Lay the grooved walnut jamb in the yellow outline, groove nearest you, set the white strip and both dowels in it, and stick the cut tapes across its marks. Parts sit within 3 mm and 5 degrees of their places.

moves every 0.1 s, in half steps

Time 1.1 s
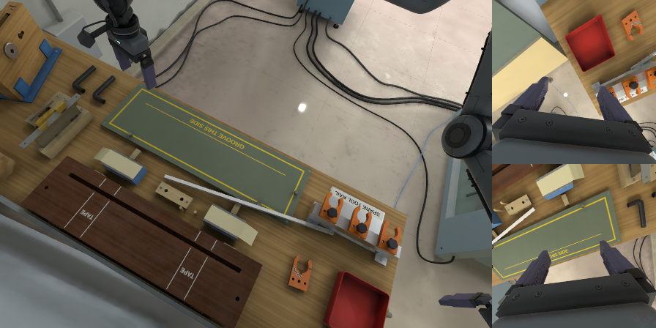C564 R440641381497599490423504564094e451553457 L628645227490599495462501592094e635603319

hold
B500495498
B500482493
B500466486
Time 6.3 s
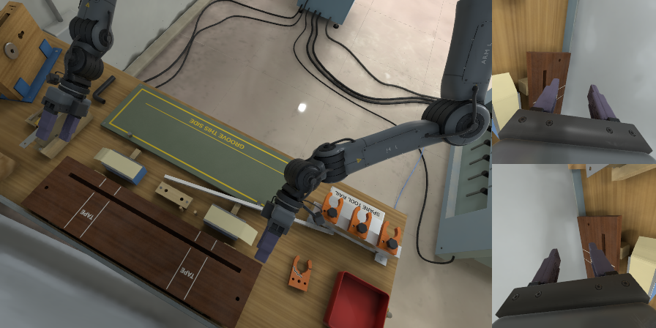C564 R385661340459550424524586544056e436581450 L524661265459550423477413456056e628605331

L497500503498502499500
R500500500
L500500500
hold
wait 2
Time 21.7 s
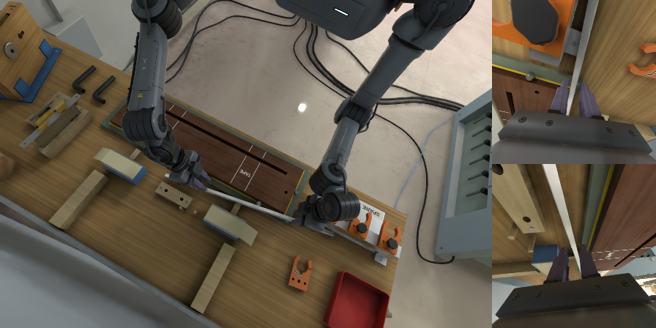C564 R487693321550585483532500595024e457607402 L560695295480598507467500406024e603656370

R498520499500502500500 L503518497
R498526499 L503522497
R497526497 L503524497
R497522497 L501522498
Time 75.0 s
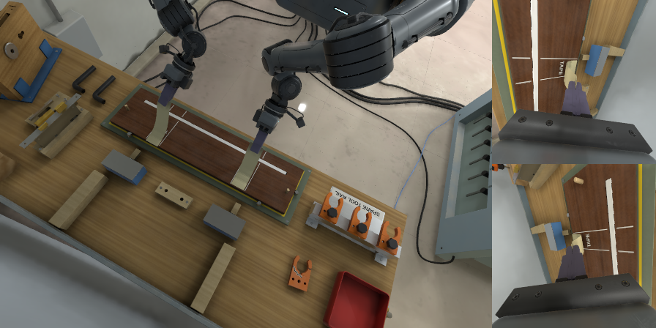C564 R449674384450573453536567565000e429584468 L525675344468574442465433434000e552570335

hold
hold
hold
hold
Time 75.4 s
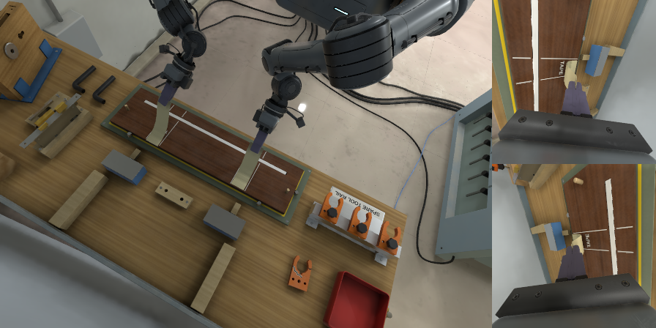C564 R449674384450573453536567565000e429584468 L525675344468574442465433434000e552570335

hold
hold
hold
R502500501
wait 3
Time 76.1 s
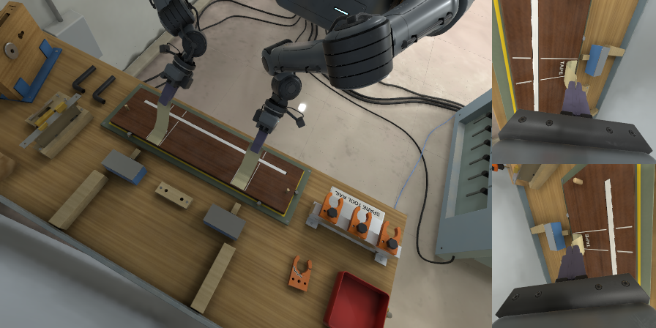C564 R449674385450573453536567565000e429584468 L525675344468574442465433434000e552570335

hold
hold
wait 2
R502510501501500498500 L502508501504500498500
R502518504507500495500 L502518504507500495500
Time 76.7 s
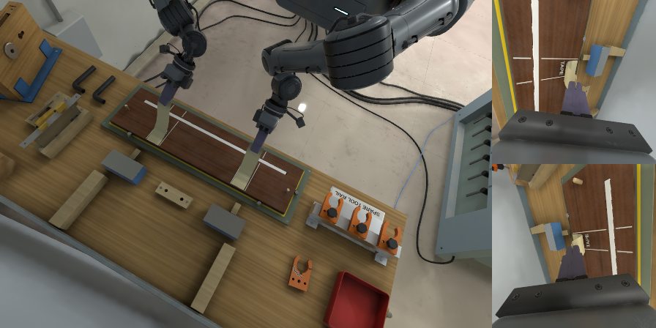C564 R450675385451573453536566566000e429585468 L525676344468575442465434434000e553570335

R504526508511500493500 L505526509509500495500
R505532512512500495500 L509532515512500495500
R509538518512500495500 L512540520514500493500
R511542522514500493500 L512542523514500493500
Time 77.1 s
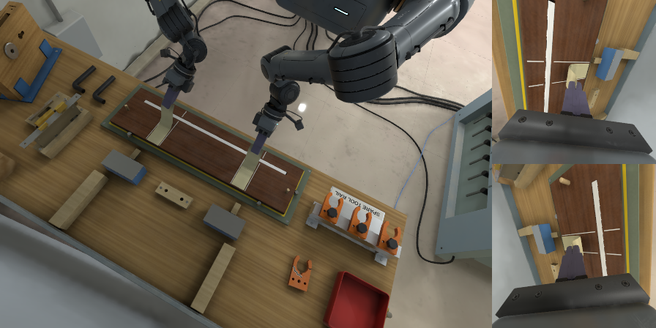C564 R451682387454579459539559571000e429588464 L527683347472581449462442428000e555574331

R512542523512500495500 L511542524511500493500
R512538520509500495500 L511538522509500495500
R510532519508500496500 L510532519508500496500e500516500
R507524514507500498522 L507524514505500497522
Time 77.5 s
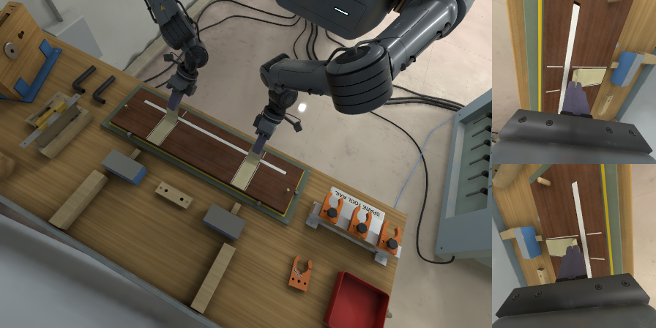C564 R453690392457584466541552575000e430591462 L529691351475586455460449424000e556579331

R502514507
L500504503
hold
hold
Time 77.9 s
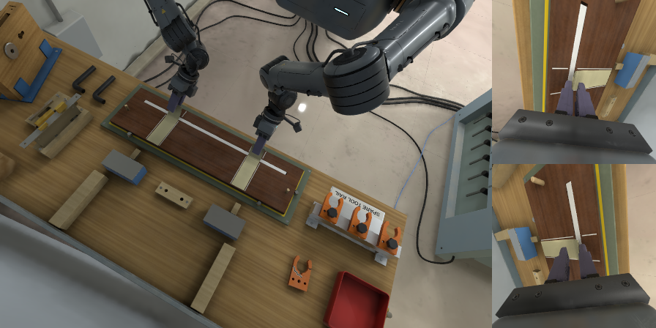C564 R454692393458584467542550576022e430592461 L530693352476587456459450424018e556580331

hold
hold
hold
R506488505 L503486505
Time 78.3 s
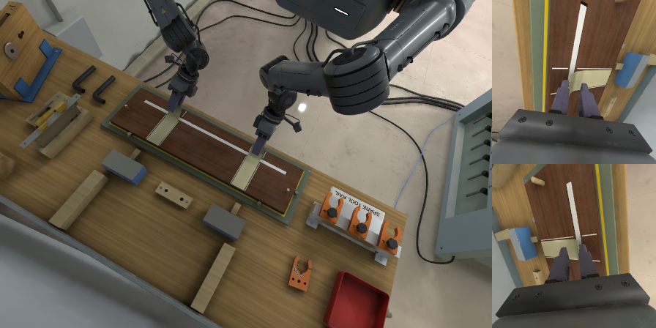C564 R454692393458584467541550576022e430592461 L530693352476587456459450424022e556580331

R511476509501498498540 L507474511503500500540
R512478505505498491540 L505476509509500495540
R507484498513498485540 L503484500516500490540
R496496489519498480540 L495496488523500488540
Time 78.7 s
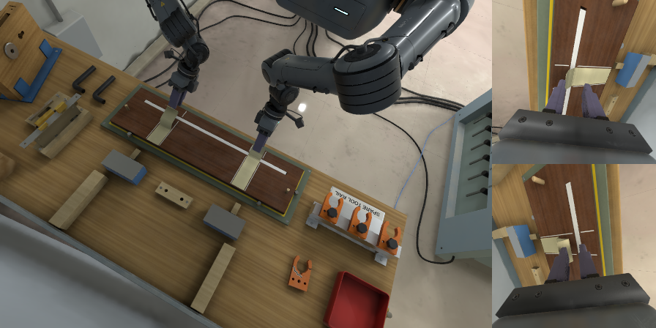C564 R456687394464588470543544579022e429590461 L531688354479590462457457421040e559576327

R488508483522498477540 L490506481526500488538
R488514480522496474540 L488510480527500486500
R488512483522496474535 L490510481528500484500
R488510483522496474500 L490510481528500484500
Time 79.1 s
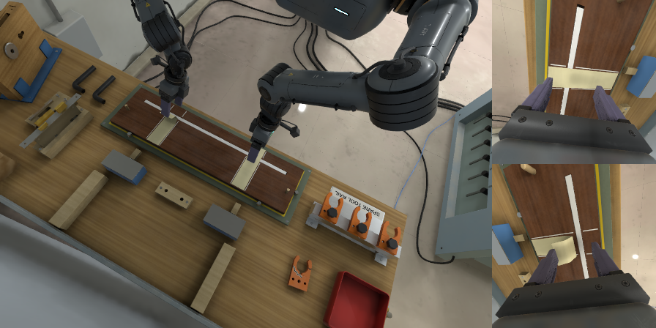C564 R453690390482597485547522585072e429588456 L528690350490598481454478414078e571574319

R490512481522496474500 L491512480527500486500
R491518482519496477500 L491518482524500489500e532530483
R493526486515498481500 L493526486520500491500
R497534495510498490500 L498534493512500495500
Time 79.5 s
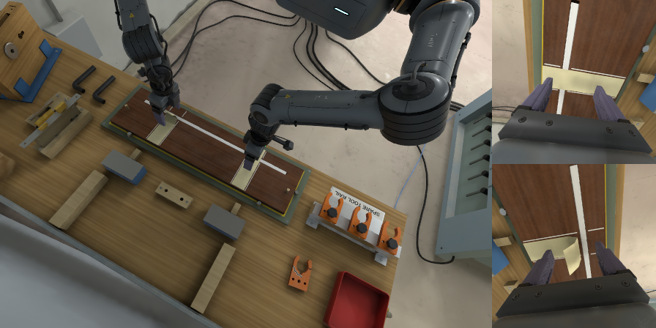C564 R451694386500600499547501588079e430589448 L526694346499600499452499412078e576579315

R498536499 L498536499504500498500
R500530503500500500500 L500528503
R500520503 L502520501
hold
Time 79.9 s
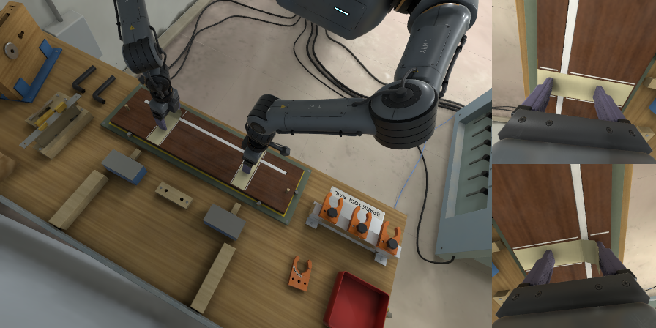C564 R451700386501600500547499588078e431592445 L526700346500600501452501412078e576583316

R500502500
R498492496 L500494497
R495482491 L496484492
R486484473 L484482472
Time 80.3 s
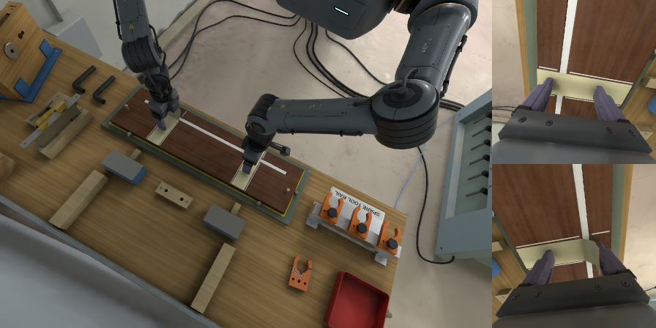C564 R451698385501600500547499588079e430591445 L526698345500600501452501412078e576582316

R477492458e504490464 L476492457
R477500455e506496461 L477502455
R484508466 L483508468
R493516484 L491514485
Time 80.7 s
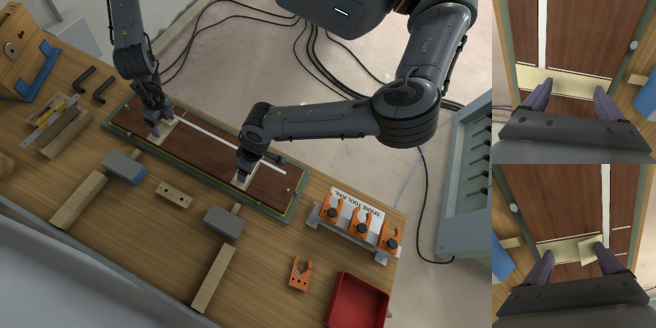C564 R446698377501600500547499588079e432591438 L521698336500600501453501412078e575582316

R497518497 L498518499
R499512502
L500506500
hold
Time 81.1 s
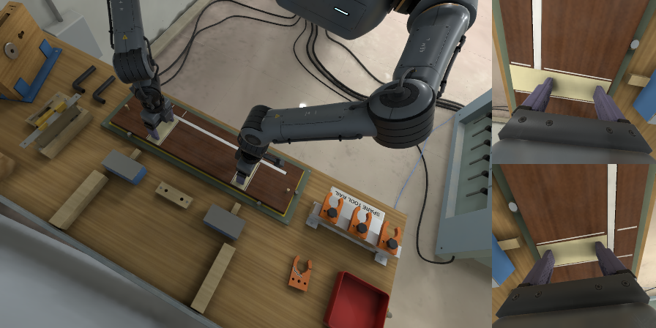C564 R446700376501600501547499588079e432592437 L521700336500600501453500412078e575583317

hold
R500492503 L502492501
R502476504 L503476503
R504460508495500503500 L502458507496500502500
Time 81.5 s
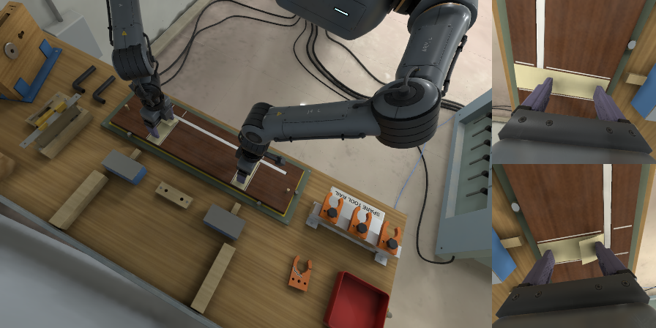C564 R447696377501600500547499588079e432591438 L521696336500600500453500412078e576582316

R504448511488500505500 L505446512491500505500
R506436518480500509500 L509438520482500509500
R514432527476500514500 L514434527476500514500
R519430534473500514500 L517432532472500516500
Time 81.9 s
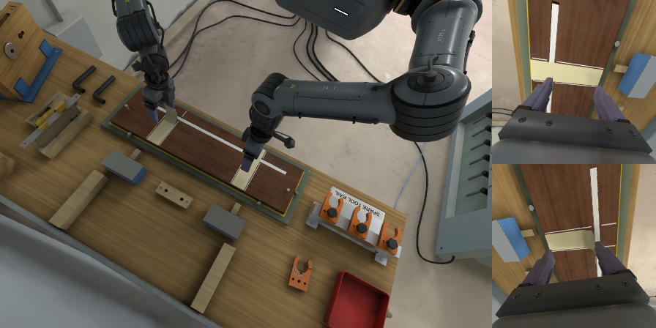C564 R449682381492598485546517587079e429585452 L524682341491599485453483413078e578573315

R517434532473500514500 L517434530473500514500
R509448523478500511500 L511448522478500511500
R507464514485500509500 L509464515485500506500
R505482507492500504500 L505482507492500504500
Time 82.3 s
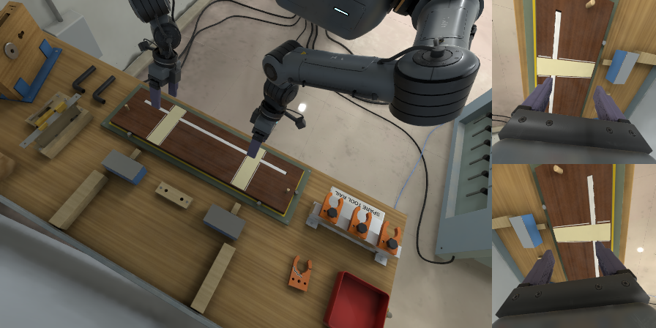C564 R451672386485594470544533583079e429582468 L526672346484594471455467417078e574566317

hold
hold
hold
hold
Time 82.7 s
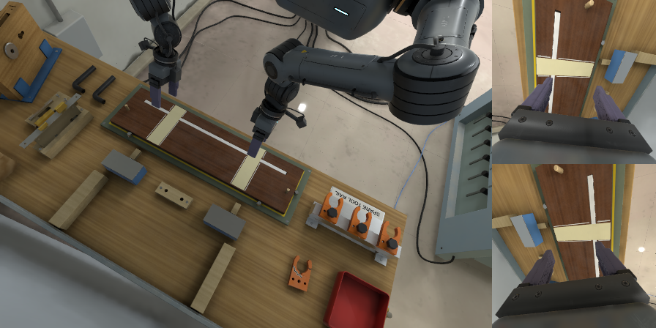C564 R451672386485594470544534583079e429582469 L526672346483594471455466417078e574565317

R500500500
hold
hold
hold
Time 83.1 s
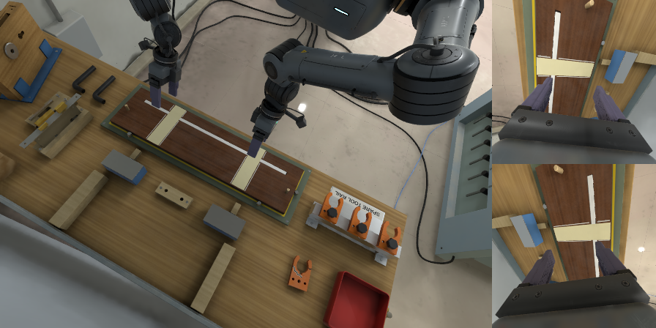C564 R451672386485594470544534583079e429582469 L526672346483594471455466417078e574565317

hold
hold
hold
hold
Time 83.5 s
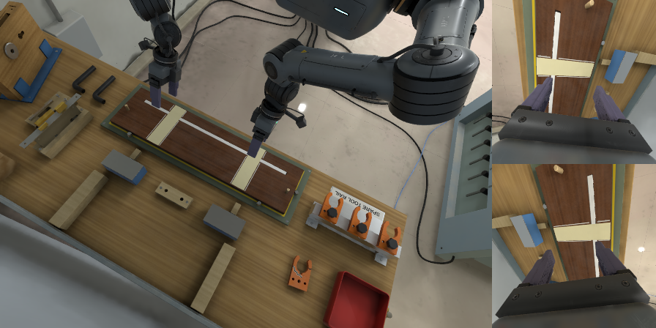C564 R451672386485594470544534583079e429582469 L526672346483594471455466417078e574565317

done
